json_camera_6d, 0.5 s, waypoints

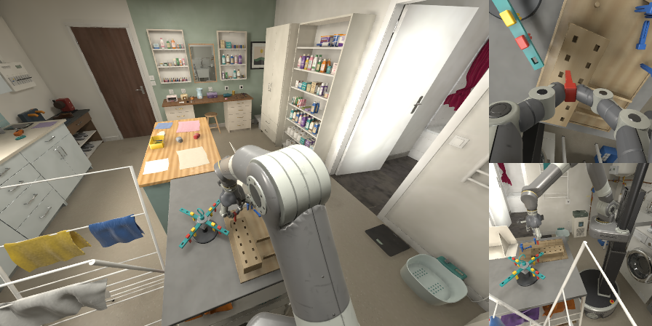R -47 242 794, 7 79 61, 80 -41 44, 7, tips 0 -17 174, 30 108 170, 0 13 177, -30 106 171. Base. Camera 1738, 0 -81 -58
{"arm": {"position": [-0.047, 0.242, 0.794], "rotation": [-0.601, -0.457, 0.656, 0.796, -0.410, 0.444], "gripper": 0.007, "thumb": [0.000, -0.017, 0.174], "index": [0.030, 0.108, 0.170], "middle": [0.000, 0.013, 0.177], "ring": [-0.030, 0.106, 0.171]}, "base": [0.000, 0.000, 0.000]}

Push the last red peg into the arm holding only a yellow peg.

{"arm": {"position": [-0.135, 0.201, 0.855], "rotation": [-0.725, -0.383, 0.572, 0.685, -0.481, 0.547], "gripper": 0.000, "thumb": [0.000, 0.011, 0.160], "index": [0.030, 0.109, 0.170], "middle": [0.000, -0.028, 0.150], "ring": [-0.030, 0.104, 0.172]}, "base": [0.000, 0.000, 0.000]}
